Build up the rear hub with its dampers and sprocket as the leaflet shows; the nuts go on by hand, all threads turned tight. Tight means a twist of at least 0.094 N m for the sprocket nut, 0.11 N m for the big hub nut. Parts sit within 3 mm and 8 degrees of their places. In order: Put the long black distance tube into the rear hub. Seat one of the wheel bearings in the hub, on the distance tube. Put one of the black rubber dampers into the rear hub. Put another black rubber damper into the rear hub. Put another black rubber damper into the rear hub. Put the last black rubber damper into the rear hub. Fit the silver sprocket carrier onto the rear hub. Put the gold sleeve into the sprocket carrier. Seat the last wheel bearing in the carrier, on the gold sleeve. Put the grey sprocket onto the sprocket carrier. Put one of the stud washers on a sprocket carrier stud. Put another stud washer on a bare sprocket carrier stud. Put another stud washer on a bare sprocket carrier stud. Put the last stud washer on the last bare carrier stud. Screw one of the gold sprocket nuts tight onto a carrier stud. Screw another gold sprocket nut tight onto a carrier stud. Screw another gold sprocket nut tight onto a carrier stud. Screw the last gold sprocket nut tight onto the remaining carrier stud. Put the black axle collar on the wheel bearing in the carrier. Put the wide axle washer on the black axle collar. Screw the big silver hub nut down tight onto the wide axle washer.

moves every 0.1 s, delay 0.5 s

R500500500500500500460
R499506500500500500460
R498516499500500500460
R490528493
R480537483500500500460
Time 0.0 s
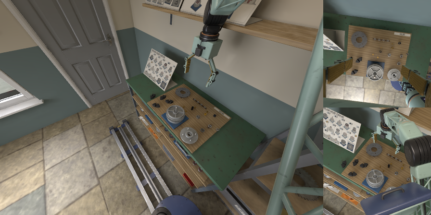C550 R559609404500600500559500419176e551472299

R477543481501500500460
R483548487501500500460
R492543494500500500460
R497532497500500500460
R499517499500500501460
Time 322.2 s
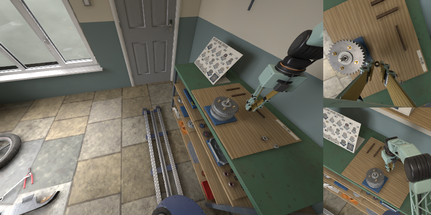C550 R633622358502600500595498468020e588465277

R485505506
R495508503
hold
hold
hold
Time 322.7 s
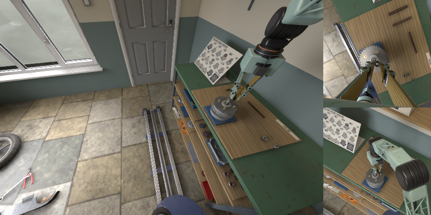C550 R608610368502600500595498468020e573460276

hold
hold
hold
hold
hold
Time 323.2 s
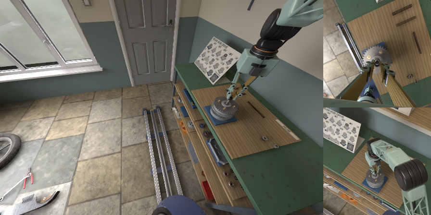C550 R606612369500600500595500468020e572461277

R500503500
R500507500
R500509500
R500509500
R500513500
R500518501
R500517501
R500511500
R500505500
hold
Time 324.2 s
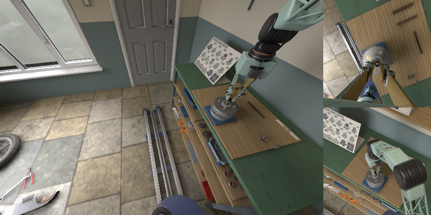C550 R606615369500600500595500468020e573462279

hold
R500500500500500500511
hold
hold
hold
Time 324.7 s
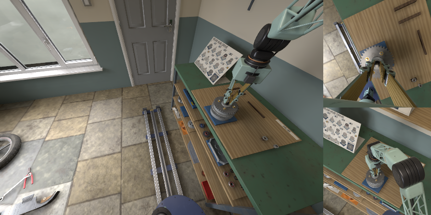C550 R606622369500600500595500468020e574464282

hold
hold
R500491500500500500510
R501480499500501500500
R505470495500503500500
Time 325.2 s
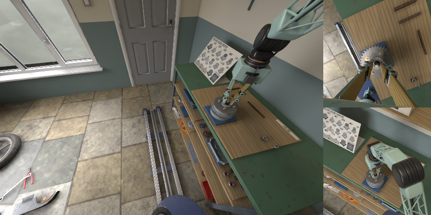C550 R606622369500600500595500468032e574464282

R512471490500506500500
R524491479500513500500
R535514469500519500500
R541528464499522500500
R541529463499523500500
R541529463499523499500
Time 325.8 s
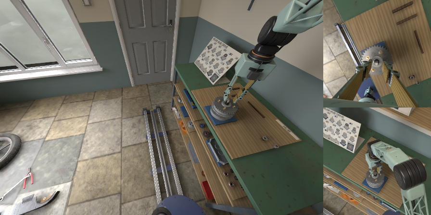C550 R607615368500600500594500466042e573461278

R542529463499522499500
R541528464499522499500
R541529463499523499500
R540528464499522498500
R538527465499521498500
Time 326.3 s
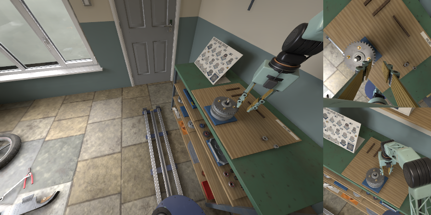C550 R624620352499600501578501437042e582460272

R534524469499519498500
R528521475499515498500
R518516484499510498500
R510514491499506498500
R503508497
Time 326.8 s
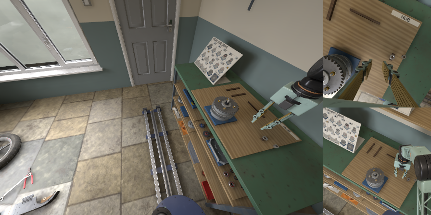C550 R646635333498600501546501411042e598464269

hold
hold
R500500500
hold
R500500500
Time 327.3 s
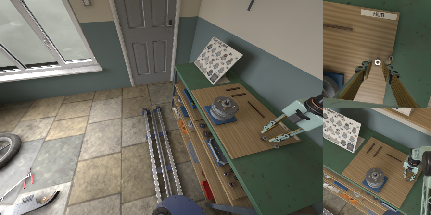C550 R659646322499600501523501403042e609469268

hold
hold
R500506500
R500512500
R500514500
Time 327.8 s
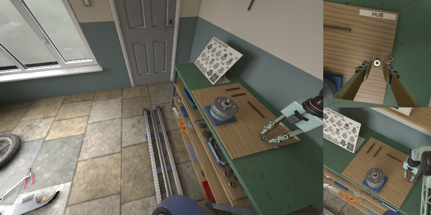C550 R659647322500600500522500403042e609469269

R499510500
R499505500
R500502500
hold
R500500500500500500481
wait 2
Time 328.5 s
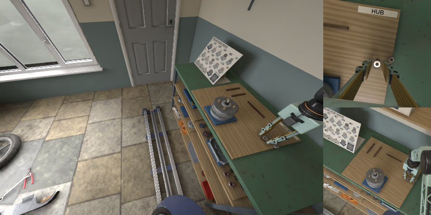C550 R659651322500600500522500403042e611471271

hold
hold
hold
hold
hold
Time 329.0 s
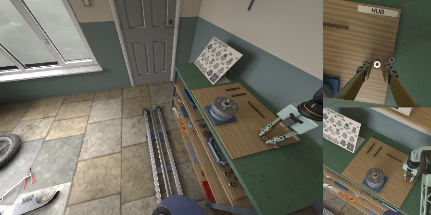C550 R659652322500600500522500403030e611472271

R499490501
R496479503
R485471512
R474470524
R464468533
R459469537
R457470538
R457471539
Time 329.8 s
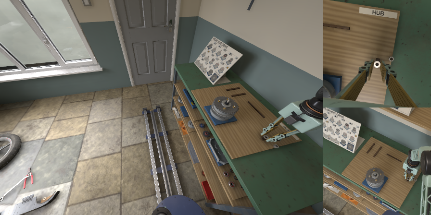C550 R659649322500600500522500403027e609469269

R457470540
R456471539
R456470539
R457471539
R460476537
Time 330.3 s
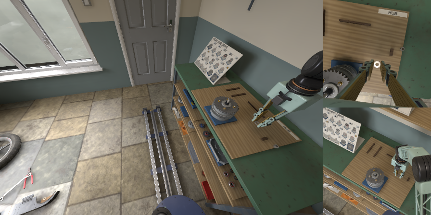C550 R640631338502600499522499403027e592462270

R466485532
R478501521
R490513510
R498513503
R500505500
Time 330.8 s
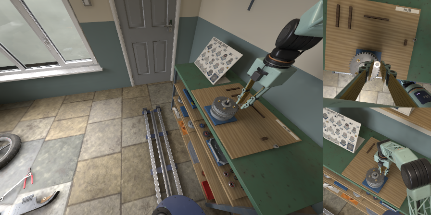C550 R616614359502600499522499403027e576459273

hold
hold
hold
hold
hold
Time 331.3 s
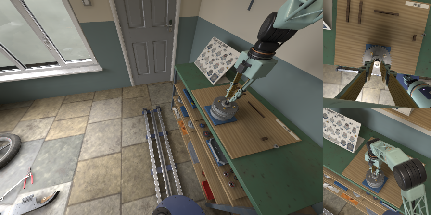C550 R606614369500600499522499403027e572461279

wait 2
R500504500
R500508500
R500510500
R500510500
R500510500
R500510500
hold
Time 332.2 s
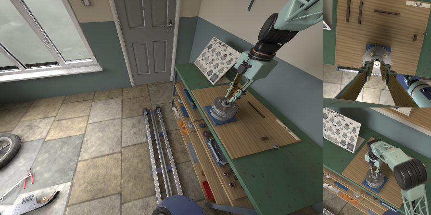C550 R606615369500600500522500403027e573462279

R500502500
hold
hold
R500500500500500500511
hold
